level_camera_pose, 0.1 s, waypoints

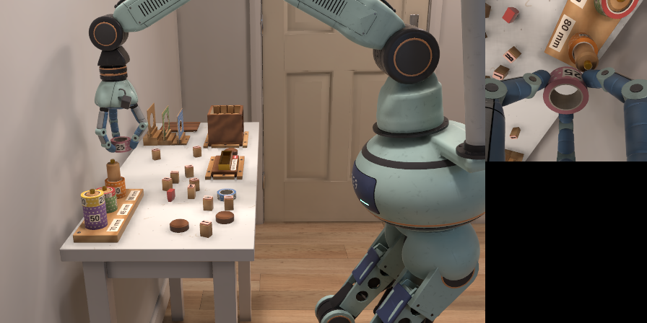R -288 364 1225, 0 100 1, -100 0 7, 37, tips 0 -27 146, 23 14 146, -23 13 146. Camera 501, -1 32 95, 100 2 0
R428591556500600501400500507037t500500500i500500500m500500500

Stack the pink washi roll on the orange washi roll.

R424592550500600501400500503023t500517492i477487488m523487488
